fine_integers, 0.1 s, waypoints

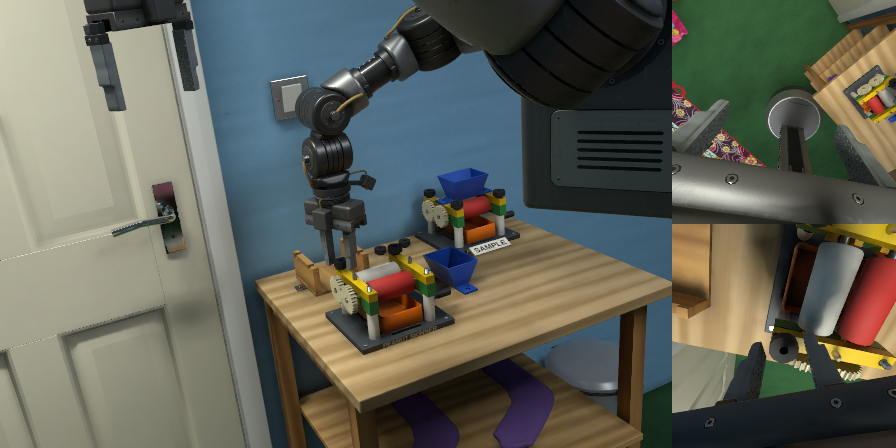R 587 -167 123, 0 -1 -100, -99 14 0, 41. L 556 225 518, 0 0 -100, 0 -100 0, 110. Base. Camera -55 778 611, 53 -78 -34, -84 -52 -12
58670,-16721,12278,20645,-23661,102,4104,55559,22548,51797,31413,-1,-10,11000,0,0,0

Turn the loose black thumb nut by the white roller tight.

58709,-16756,12286,27673,-14790,-19,4104,55582,22578,51775,31410,-5,-1,11000,1,0,-2
